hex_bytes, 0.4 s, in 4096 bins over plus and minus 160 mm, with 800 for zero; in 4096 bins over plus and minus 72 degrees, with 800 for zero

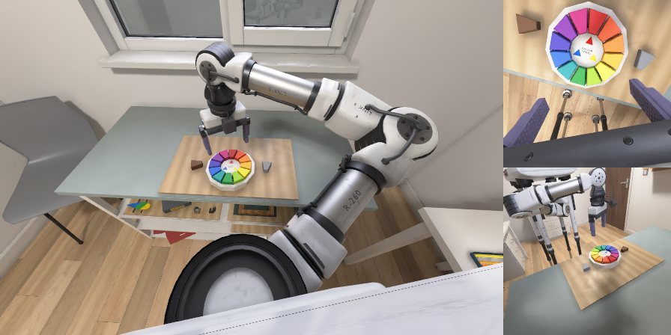R -73 362 377, -1 100 0, 89 1 45, 110. Camera 555, 0 79 62, 100 0 0

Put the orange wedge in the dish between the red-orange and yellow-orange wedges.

done
